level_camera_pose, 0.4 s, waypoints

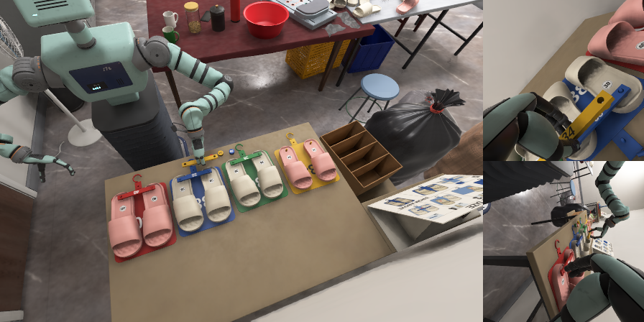R -711 789 389, 18 84 -51, 94 0 33, 81, tips 12 -13 102, 18 92 103, 4 92 104. L -172 818 478, -1 100 0, -31 -1 95, 13, tips 13 -25 104, 17 -50 105, 3 -51 105. Base. Camera 1715, 0 86 50, 100 0 0
R322697347518584449594500533081t500500500i500500500m500500500 L457705369499600500469499595013t500500500i500500500m500500500 B500500500

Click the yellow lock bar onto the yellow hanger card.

R322697347518584449594500533080i500499500 L485705371499600500470500595000t501488497i500507497m500504498 B500501500
